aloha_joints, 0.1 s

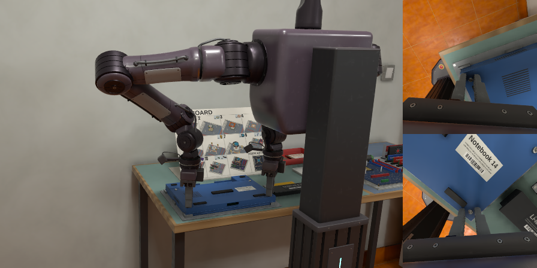R joints 72 13 -114 118 -73 -28 146, 231 -23 45, 0 0 -100, 75 -66 0, 18. L joints 75 78 -122 133 -54 -32 20, 231 275 44, 0 0 -100, 91 -42 0, 14. Torso joints 803. Base. Camera -911 690 570, 90 -36 -24, -36 -93 2
[1.317, 1.366, -2.133, 2.317, -0.944, -0.561, 0.344, 0.13, 1.265, 0.228, -1.987, 2.064, -1.276, -0.497, 2.551, 0.16, 0.803, 0.000, 0.000, 0.000]

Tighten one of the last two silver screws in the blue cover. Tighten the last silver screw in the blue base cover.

[1.292, 1.373, -2.102, 2.315, -0.952, -0.557, 0.713, 0.20, 1.319, 0.206, -2.035, 2.068, -1.222, -0.465, 2.197, 0.21, 0.803, 0.000, 0.000, 0.000]
